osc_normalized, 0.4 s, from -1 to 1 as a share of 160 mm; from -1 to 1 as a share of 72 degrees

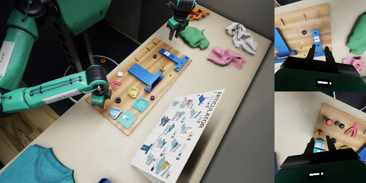R 502 -290 888, 0 1 -100, -51 86 0, 41. L 534 253 951, 0 1 -100, 35 94 1, 33. Base. Camera 805 -487 1612, -26 42 -87, 77 63 7

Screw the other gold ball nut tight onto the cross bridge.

[-0.007, -0.018, -0.186, -0.007, -0.006, -0.007, 0.25, 0.000, 0.000, 0.000, 0.000, 0.000, 0.000, 0.39, 0.000, 0.000, 0.000]
